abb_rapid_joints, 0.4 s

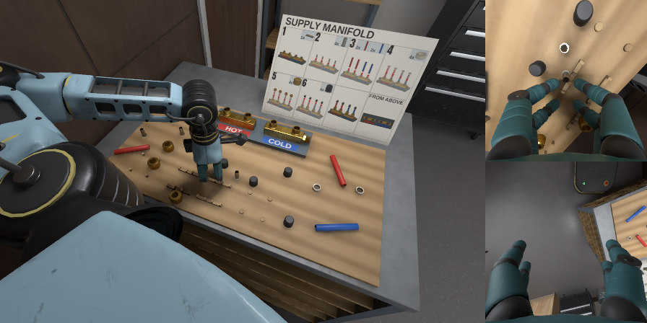R joints 149 54 -128 91 -59 102 120, 447 -320 360, 0 0 -100, 0 100 0, 112, tips 19 -66 131, 19 66 131, -19 66 131, -19 -66 131. L joints 97 100 -114 136 -104 79 -92, 303 351 57, 0 0 -100, -64 -77 0, 20, tips 19 18 131, 19 -18 131, -19 -18 131, -19 18 131. Torso joints 729. Base. Head 44 53. Camera 106 52 561, 44 42 -80, 69 -72 0
T_ROB_R: MoveAbsJ [148.8,53.8,-128.0,91.3,-58.6,102.3,119.6], vmax, fine, tool0;
T_ROB_R: g_MoveTo 111.7;
T_ROB_R: Set_thumb [18.6,-65.9,131.1];
T_ROB_R: Set_index [18.6,65.8,131.2];
T_ROB_R: Set_middle [-18.6,65.8,131.2];
T_ROB_R: Set_ring [-18.6,-65.8,131.2];
T_ROB_L: MoveAbsJ [97.1,100.4,-114.4,136.3,-103.7,78.7,-92.3], vmax, fine, tool0;
T_ROB_L: g_MoveTo 20.3;
T_ROB_L: Set_thumb [18.6,18.5,131.1];
T_ROB_L: Set_index [18.6,-18.0,131.2];
T_ROB_L: Set_middle [-18.6,-18.0,131.2];
T_ROB_L: Set_ring [-18.6,18.0,131.2];
Set_torso [729.2];
Set_base [0.0,0.0,0.0];
Set_head [43.7,52.8];

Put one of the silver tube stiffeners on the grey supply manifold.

T_ROB_R: Set_thumb [18.6,-65.8,131.2];
T_ROB_R: Set_index [18.6,65.7,131.2];
T_ROB_R: Set_middle [-18.6,65.7,131.2];
T_ROB_R: Set_ring [-18.6,-65.7,131.2];
T_ROB_L: MoveAbsJ [95.0,98.8,-116.3,135.1,-106.1,75.3,-91.3], vmax, fine, tool0;
T_ROB_L: g_MoveTo 21.0;
T_ROB_L: Set_thumb [18.6,18.9,131.5];
T_ROB_L: Set_index [18.6,-18.4,131.3];
T_ROB_L: Set_middle [-18.6,-18.4,131.3];
T_ROB_L: Set_ring [-18.6,18.4,131.3];
Set_base [-0.1,0.0,0.0];
